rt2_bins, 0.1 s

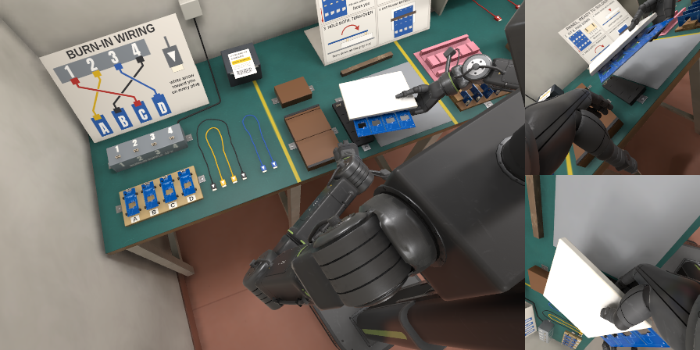R 385 -268 928, 49 87 -7, -7 -5 -100, 12, tips 12 27 104, 16 52 105, 4 51 105, -10 50 101, -23 48 92. L 312 -52 878, 0 -18 -98, -87 48 -8, 79, tips 13 6 104, 18 -85 105, 4 -85 105, -10 -86 102, -23 -84 88. Base. Camera 53 321 1738, 39 -15 -91, -53 -85 -9

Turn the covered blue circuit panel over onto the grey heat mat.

0 128 128 128 128 128 128 255 128 128 128 128 128 128 128 128 128 128 128 128 128 128 128 128 128 128 128 128 128 7 128 128 128 128 128 128 128 128 128 128 128 128 128 128 128 127 127 126
